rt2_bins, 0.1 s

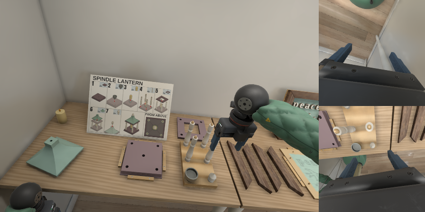R 458 -541 1084, -1 0 -100, -4 -100 0, 88. L 429 151 677, 0 0 -100, 0 100 0, 110. Camera 108 -199 1528, 79 -17 -59, -13 -98 12

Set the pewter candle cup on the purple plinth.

0 128 141 113 128 128 123 51 128 128 128 128 128 128 0
